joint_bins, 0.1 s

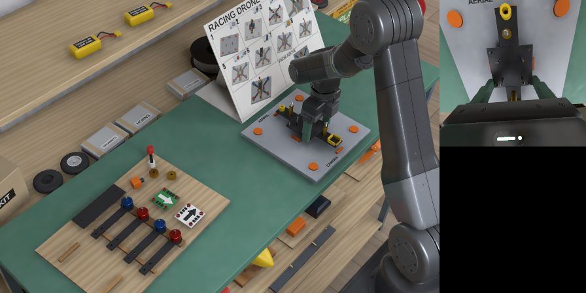R joints 23 46 86 0 48 -24, 504 -255 906, 0 0 -100, 3 -100 0, 83. Torso joints 497. Base. Camera -73 733 2004, 47 -50 -73, -72 -70 1

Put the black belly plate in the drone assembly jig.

128 129 128 128 127 128 170 128 128 128 128
